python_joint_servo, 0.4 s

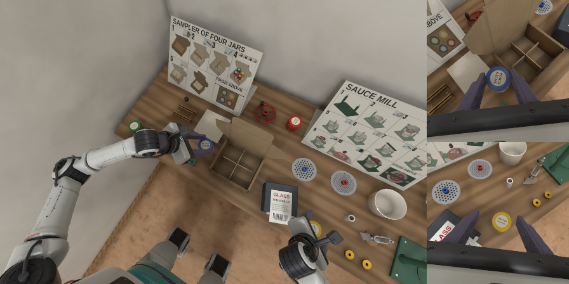R joints 64 55 -74 123 -140 102 103, 480 -312 899, 44 -37 -82, -66 -75 -1, 86. L joints 49 44 -45 112 -122 79 15, 544 152 929, 47 -33 -82, -58 -82 0, 55. Torso joints 353. Base. Camera 380 -30 1624, 25 22 -94, 50 -86 -6
right.servo_j([1.114, 0.955, -1.287, 2.155, -2.443, 1.782, 1.790])
right.gripper.move(0.086)
left.servo_j([0.858, 0.767, -0.781, 1.950, -2.132, 1.372, 0.270])
left.gripper.move(0.055)
torso.move(0.353)
base.move(0.000, 0.000, 0.000)

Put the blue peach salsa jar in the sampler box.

right.servo_j([1.106, 0.974, -1.282, 2.150, -2.435, 1.802, 1.809])
left.servo_j([0.914, 0.578, -0.881, 1.946, -2.210, 1.422, 0.330])
left.gripper.move(0.045)
